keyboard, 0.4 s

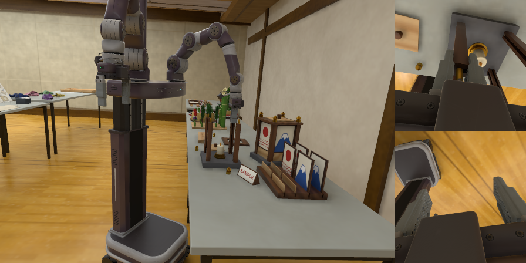R -274 94 818, 0 100 0, -45 0 -89, 94. L 212 222 1320, 1 100 0, 4 0 -100, 21. Base. Camera 443, 1 22 98, 100 -5 0

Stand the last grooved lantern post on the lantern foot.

L> z19
